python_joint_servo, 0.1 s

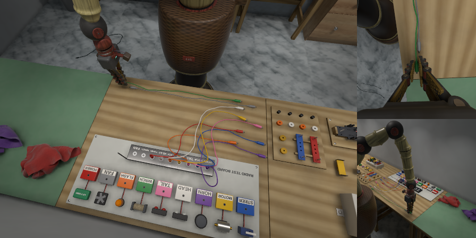R joints 41 35 18 116 4 12 46, 372 -296 42, 0 2 -100, 100 -2 0, 11. Torso joints 284. Base. Camera 817 70 680, -41 -9 -91, -18 98 -1
arm.servo_j([0.724, 0.616, 0.312, 2.022, 0.070, 0.203, 0.796])
arm.gripper.move(0.011)
torso.move(0.284)
base.move(0.000, 0.000, 0.000)

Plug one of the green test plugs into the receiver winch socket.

arm.servo_j([0.710, 0.596, 0.278, 1.976, 0.308, 0.389, 0.673])
arm.gripper.move(0.000)
